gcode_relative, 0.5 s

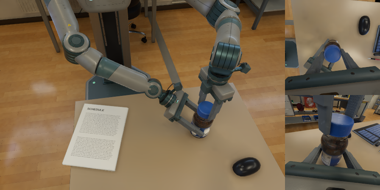R 743 348 56, 48 74 -47, 84 -55 0, 76. L 737 340 163, 0 0 -100, 98 21 0, 64. Camera 1171 48 830, -63 8 -78, 14 99 -2

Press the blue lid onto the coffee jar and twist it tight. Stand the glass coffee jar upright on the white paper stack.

T1 G91 G1 X1.0 Y-0.3 Z1.0 A0.0 B0.0 C0.0 S65.9
T2 G91 G1 X-0.1 Y0.1 Z-1.4 A-0.3 B-0.3 C-3.0 S53.9
